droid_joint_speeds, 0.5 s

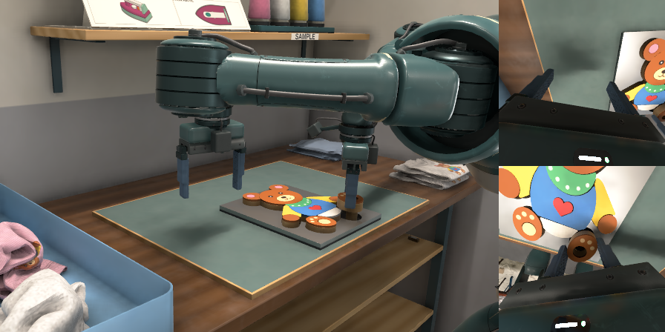R joints 98 16 -109 119 -91 72 -112, 316 -14 63, 1 -1 -100, 55 -84 1, 54. L joints 94 51 -98 102 -89 84 35, 465 236 104, 1 0 -100, -27 -96 0, 100. Torso joints 333. Base. Camera -184 841 401, 65 -71 -28, -73 -68 3

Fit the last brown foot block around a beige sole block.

[-0.02, -0.01, -0.02, -0.01, -0.03, -0.02, 0.01, 0.59, 0.00, 0.00, 0.00, 0.00, 0.00, 0.00, 0.00, 0.09, 0.000, 0.000, 0.000, 0.000]
